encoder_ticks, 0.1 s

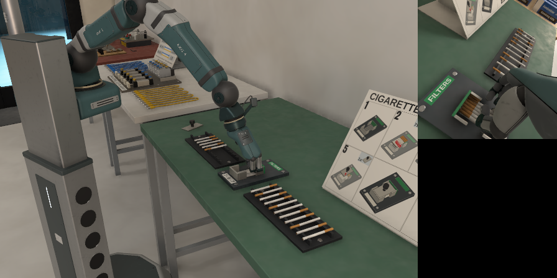R joints 80 55 83 23 40, 196 -612 43, 35 24 -90, -38 -85 -37, 4, tips 18 33 106, 18 62 108, 7 43 73. Torso joints 744. Base. Camera -685 -1253 590, 68 62 -38, 66 -75 -6
2964,2678,2987,2313,2506,4,18,33,106,18,62,108,7,43,73,744,0,0,2048

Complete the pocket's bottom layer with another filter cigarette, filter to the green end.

2949,2633,3054,2294,2531,4,18,34,106,18,61,108,7,44,74,744,0,0,2048
